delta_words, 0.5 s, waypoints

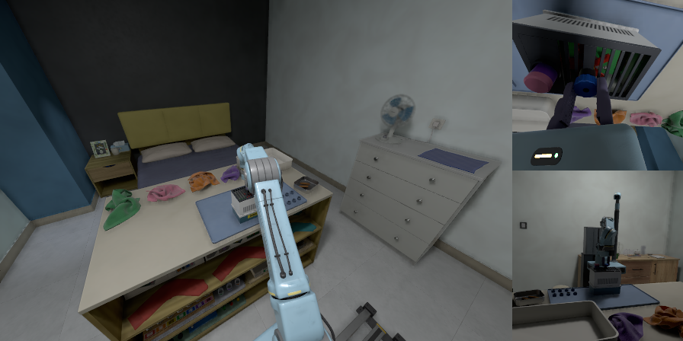R -43 535 745, -1 100 0, -63 0 -77, 31. Base. Camera 729, 0 50 86, 100 0 0

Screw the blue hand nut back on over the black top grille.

R left 5 down 1 away 16 tipnear 1 cw 62 close 30 B500500500
